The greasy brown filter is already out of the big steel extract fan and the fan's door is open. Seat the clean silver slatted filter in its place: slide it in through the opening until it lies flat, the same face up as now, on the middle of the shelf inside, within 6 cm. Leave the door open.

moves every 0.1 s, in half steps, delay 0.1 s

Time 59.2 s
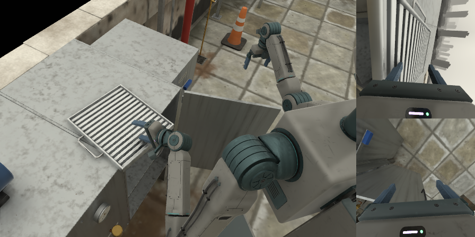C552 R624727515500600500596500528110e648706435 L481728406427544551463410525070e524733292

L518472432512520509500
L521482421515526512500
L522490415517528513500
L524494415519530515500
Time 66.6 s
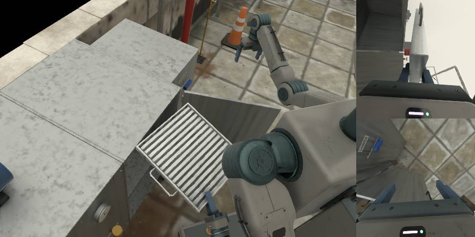C552 R612722522500600500596500528110e640694440 L550744350468477592507403478028e587691241

R501520496e500524500 L501518498e501522498
R501538496e500540500 L500534500e500538500
R503554497e501550498 L502550501e499552502
R502556499e500552500 L502552501e499556502
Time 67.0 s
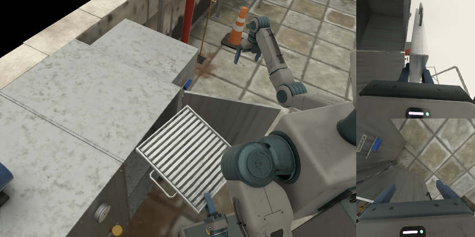C552 R612726522500600500596500528110e640697440 L550749349468477592507403478028e587694241

R502556499e500554500 L502552501e499556502
R501548498e499552502 L501546498e500552500
R501548498e499552502 L501544498e500552500
R501548498e499552502 L501544498e501552498
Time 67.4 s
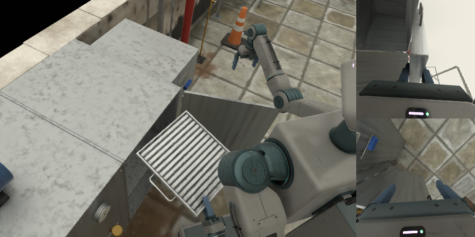C552 R612736522500600500596500528110e640706440 L550758350468477592507403478028e587703241

R501552498e500554500 L501548498e500554500
R501552498e500554500 L500548500e500554500
R503548497e500552500 L500546500e500552500
R503546497e500550500 L500544500e500550500
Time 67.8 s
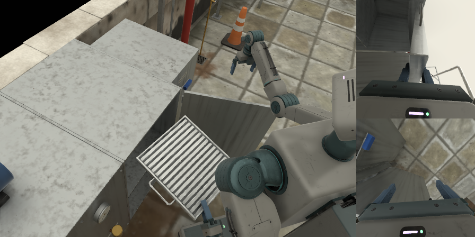C552 R612744522500600500596500528110e640715440 L550767349468477592507403478028e587711241

R503542497e499548502 L502540499e500548500
R501542498e499548502 L502540499e502548499
R501536498e499546504 L502534499e503544497
R501526498e499538504 L500522500e503534495
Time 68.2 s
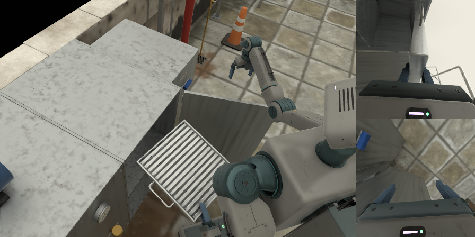C552 R612752522500600500596500528110e640723440 L550775349468477592507403478028e587719241

hold
hold
hold
hold
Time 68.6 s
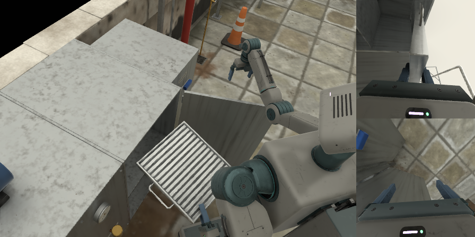C552 R612755522500600500596500528110e640727440 L550777350468477592507403478028e587724240

L496512509508498502500
L491534520506496502500
L482562539502494501500
L474584551500492500500
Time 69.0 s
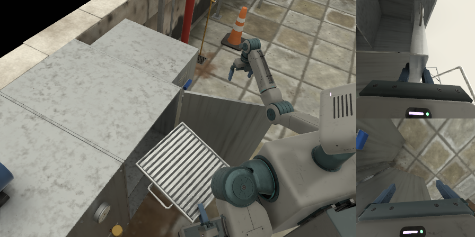C552 R612755522500600500596500528110e640727440 L549781352466477591507403479028e587726242

L470600560500490500500
L468610566500490500500
L465614569501490498500
L465616571499490498500
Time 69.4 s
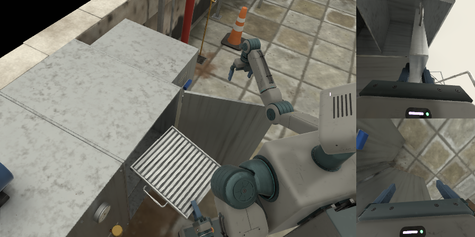C552 R612755522500600500596500528110e640727440 L544798361460483590506402484028e584740251

L463616571498490499500
L463614571498490499500
L456610573500492500500
L449604576500492500500
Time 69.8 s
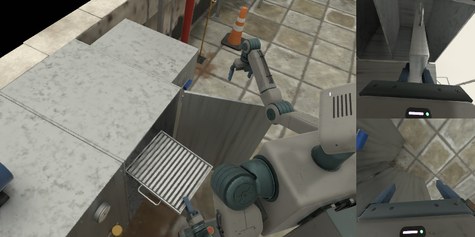C552 R612755522500600500596500528110e640727440 L538819373454489588504401490028e580754266

L440596577500492500500
L434586578502492501500
L426574578502492501500
L418562578503494503500
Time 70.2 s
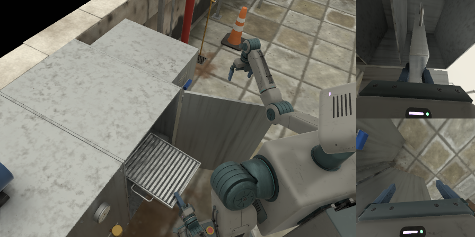C552 R612755522500600500596500528110e640728440 L528836386449494586502400494028e572766283

L412550576503496503500
L408538573505496503500
L407528571505496503500
L408520567505496503500
